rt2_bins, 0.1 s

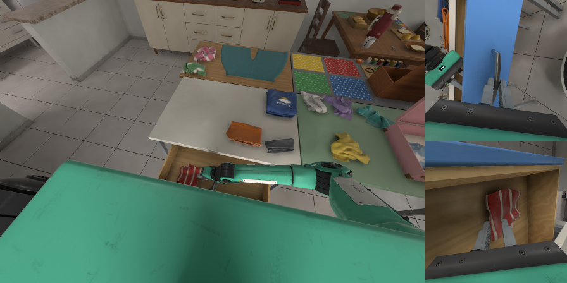R 350 128 732, 1 65 -76, 1 76 65, 23. L 199 64 719, 87 -15 -46, -46 5 -89, 12. Base. Head 12 58. Camera 121 15 1501, 52 11 -85, 21 -98 0

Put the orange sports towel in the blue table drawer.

0 128 126 134 126 128 128 192 128 128 128 128 128 128 255 128 128 128 128 128
